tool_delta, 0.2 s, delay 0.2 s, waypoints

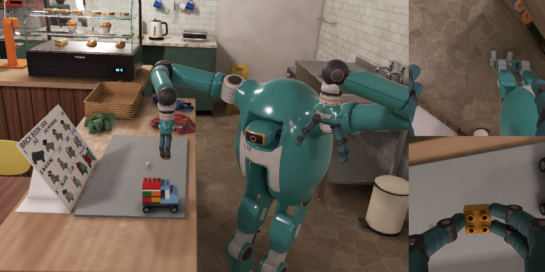R -118 666 1382, 1 100 0, -9 0 -100, 25, tips 0 -21 145, 12 22 146, -12 22 146. L 372 467 1037, 0 100 0, -72 0 69, 126, tips 0 75 145, 12 -74 147, -12 -74 147. Base. Camera 807, 2 39 92, 100 -5 0

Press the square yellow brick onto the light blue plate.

R520619491500500488485t500525489i500480492m500480492 L500500500500500500500 B500500500
